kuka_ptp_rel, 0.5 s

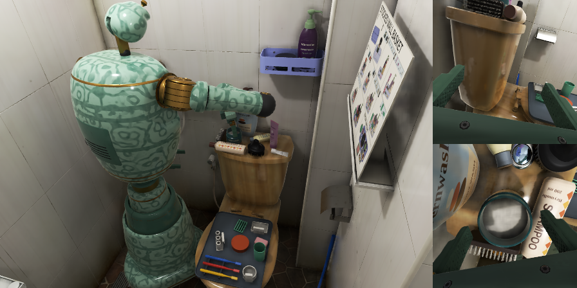R joints 73 45 -91 112 91 -101 -31, 431 -209 393, 9 -10 -99, -74 -67 0, 94. L joints -13 4 -15 66 142 -70 55, 256 13 237, 46 -89 0, -89 -46 -1, 106. Torso joints 324. Base. Camera -608 -885 1228, 64 49 -60, 56 -83 -7

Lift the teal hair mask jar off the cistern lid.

R: PTP_REL {A1 -1.95, A2 -0.48, A3 -0.16, A4 -1.90, A5 -3.00, A6 2.22, A7 -1.86}
